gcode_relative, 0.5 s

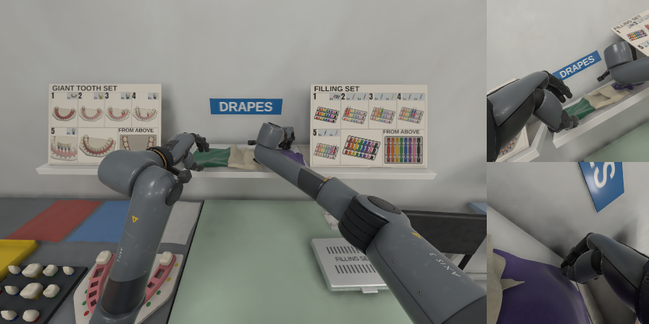R 840 -184 1128, 35 -42 -84, 81 -31 49, 0, tips 16 43 122, 24 52 124, 6 49 124, -14 43 56. L 599 124 1204, 60 -30 -74, -76 8 -65, 40, tips 17 -18 123, 26 -75 125, 6 -75 125, -13 -41 66. Base. Head 0 30. Camera 140 1 1453, 87 0 -50, 0 -100 0

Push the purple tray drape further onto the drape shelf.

T1 G91 G1 X-4.6 Y-10.8 Z-0.4
T2 G91 G1 X0.0 Y0.0 Z0.0 A0.0 B0.0 C0.0 S40.2
